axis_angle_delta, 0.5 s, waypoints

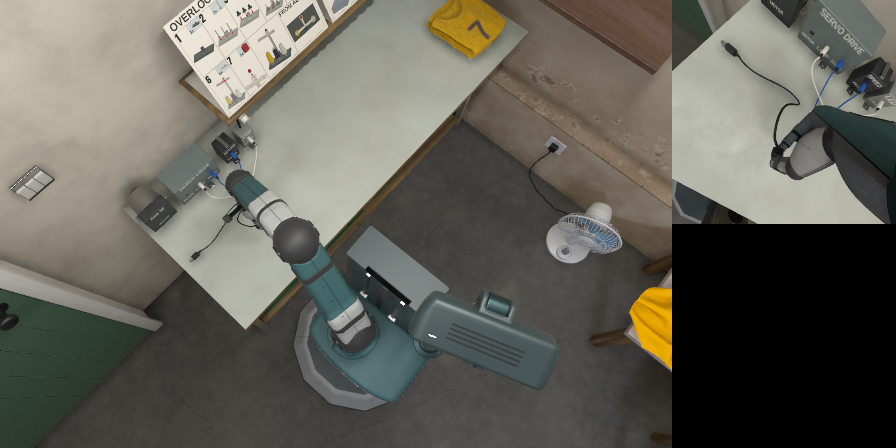R -9 -432 124, 8 62 -78, -10 -77 -63, 1, tips 15 36 124, 16 60 125, 7 45 63. Base. Camera 174 72 1583, -22 -21 -95, -65 76 -2

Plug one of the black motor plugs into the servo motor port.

position: -6.2 -2.1 0.1; rotation: -0.61 0.33 0.72 41.7; gripper: 0.0; thumb: 0.1 1.2 -0.4; index: 0.2 -1.2 -0.4; middle: 0.0 0.0 0.1
base: 0.0 0.0 0.0
